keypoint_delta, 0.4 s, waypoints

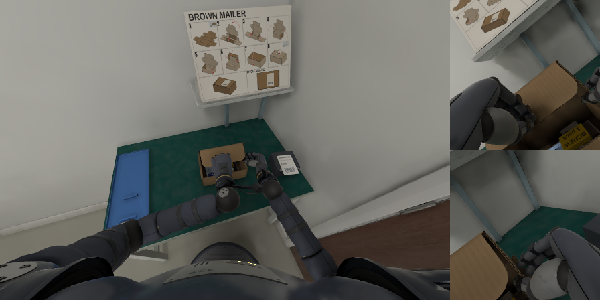R 96 595 421, -70 43 57, 62 -2 78, 6, tips 15 35 125, 21 57 126, 4 54 125, -12 52 121, -27 51 109. L -1 544 355, -7 83 56, 9 56 -82, 0, tips 15 -45 123, 22 -53 126, 4 -50 125, -12 -50 121, -27 -52 109. Base. Head 0 52. Camera 1468, 0 79 62, 100 0 0

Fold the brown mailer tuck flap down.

R500501502492500490502501504t500495500i500505500m500505500r500505500l500505500 L500501501500500499500500499t501500500i499503499m500501500r500500500l500500500 B501500500 E500499
